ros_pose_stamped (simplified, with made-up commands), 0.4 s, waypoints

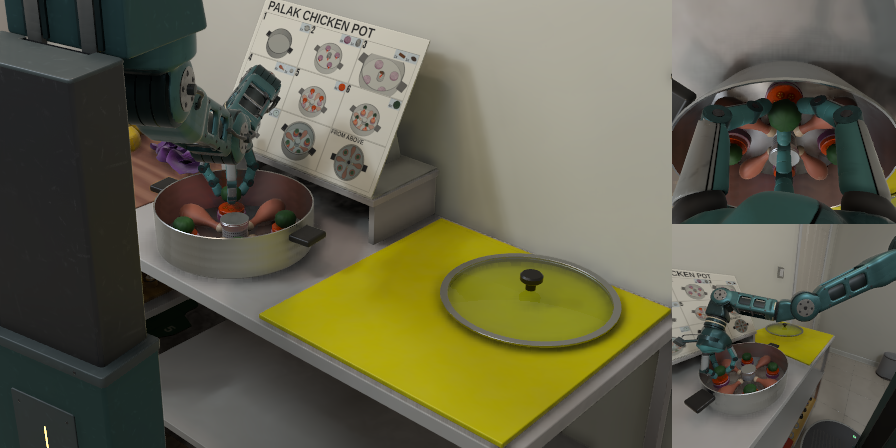R 582 261 61, -1 -1 -100, 19 -98 0, 35, tips 0 -25 152, 23 13 152, -22 13 152. Base. Camera -947 -932 978, 76 47 -46, 53 -85 1
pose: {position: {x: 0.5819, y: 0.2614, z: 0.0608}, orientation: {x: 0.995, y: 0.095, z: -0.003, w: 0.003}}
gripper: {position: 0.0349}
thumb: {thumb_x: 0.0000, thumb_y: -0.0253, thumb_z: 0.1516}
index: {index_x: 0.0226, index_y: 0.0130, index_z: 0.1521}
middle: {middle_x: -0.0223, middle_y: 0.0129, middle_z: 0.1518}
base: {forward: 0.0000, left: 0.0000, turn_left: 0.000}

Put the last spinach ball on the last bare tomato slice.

pose: {position: {x: 0.5835, y: 0.2623, z: 0.0471}, orientation: {x: 0.995, y: 0.095, z: 0.002, w: 0.002}}
gripper: {position: 0.0326}
index: {index_x: 0.0225, index_y: 0.0125, index_z: 0.1520}
middle: {middle_x: -0.0224, middle_y: 0.0124, middle_z: 0.1518}
